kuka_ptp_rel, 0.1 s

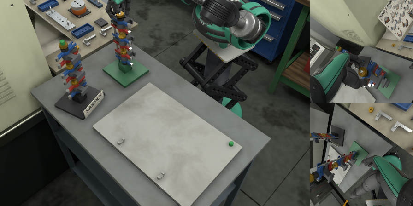R joints 0 77 30 119 122 -81 105, 404 -235 247, -2 99 -17, 40 -15 -90, 96, tips 15 -12 123, 21 106 124, 4 106 125, -13 107 122, -28 104 102. L joints 138 10 -96 81 97 -79 60, 499 -93 337, -1 0 -100, -98 21 1, 40, tips 15 -19 125, 24 -74 125, 6 -74 125, -10 -41 63, -22 -39 58. Torso joints 229. Base. Camera 918 925 1079, -31 -55 -77, -86 50 -1

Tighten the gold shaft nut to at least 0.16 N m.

R: PTP_REL {A1 0.04, A2 0.17, A3 -0.14, A4 -0.04, A5 0.07, A6 0.14, A7 -0.03}
L: PTP_REL {A1 0.82, A2 -4.25, A3 -1.42, A4 -4.58, A5 0.52, A6 -5.70, A7 8.29}
L: GRIP(40.2)
